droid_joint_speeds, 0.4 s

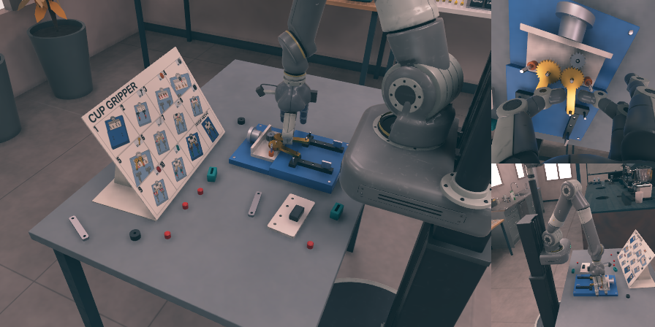R joints 21 26 -8 137 8 21 31, 372 -167 55, 0 1 -100, 22 -97 -1, 19, tips 0 -24 159, 30 100 174, 0 18 160, -30 102 173. Torso joints 830. Base. Camera 62 821 750, 33 -72 -61, -91 -42 0

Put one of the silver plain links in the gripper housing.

[-0.18, -0.23, -0.05, 0.11, -0.12, 0.15, 0.05, 0.85, 0.000, 0.003, 0.000, 0.000, 0.037, -0.027, 0.000, 0.000, 0.000, 0.000, 0.036, -0.027, 0.000, 0.000, 0.000, 0.000]
